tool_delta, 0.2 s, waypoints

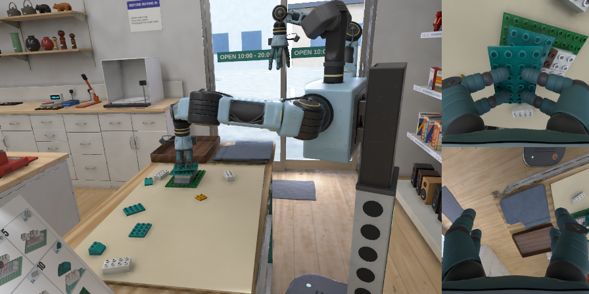R 265 92 1426, 0 100 0, -53 0 -85, 112, tips 19 -66 131, 19 66 131, -19 66 131, -19 -66 131. L -162 436 1097, 1 100 0, -3 1 100, 14, tips 19 15 109, 19 -15 109, -19 -15 109, -19 15 109. Base. Camera 518, -2 31 95, 100 6 0

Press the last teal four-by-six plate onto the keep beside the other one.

R500500500500500500500 L499560501498501521486t500494496i500509494m500509494r500491494 B500500500
